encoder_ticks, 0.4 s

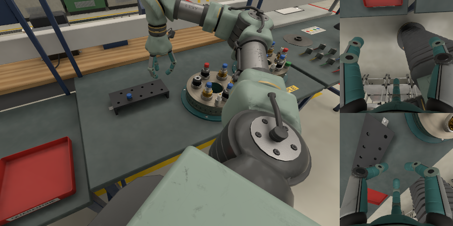R joints 98 74 -89 96 -130 124 4, 437 -485 202, -1 0 -100, -91 42 1, 42, tips 0 -29 146, 25 14 146, -25 14 146. L joints 117 34 -78 117 -103 128 -47, 356 127 364, 0 0 -100, 0 -100 0, 142, tips 0 82 147, 71 -41 147, -71 -41 147. Torso joints 418. Base. Head -53 49. Camera 72 -64 583, 39 -53 -75, -80 -60 0
3166,2887,1041,3136,571,3455,2095,42,0,-29,146,25,14,146,-25,14,146,3381,2434,1158,3379,878,3505,1518,142,0,82,147,71,-41,147,-71,-41,147,418,0,0,2048,1445,2601

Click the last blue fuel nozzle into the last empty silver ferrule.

3058,2713,1067,2997,593,3336,2194,42,0,-28,147,26,15,146,-25,14,146,3381,2433,1159,3380,879,3505,1519,142,0,82,147,71,-41,147,-71,-41,147,418,0,0,2048,1445,2602
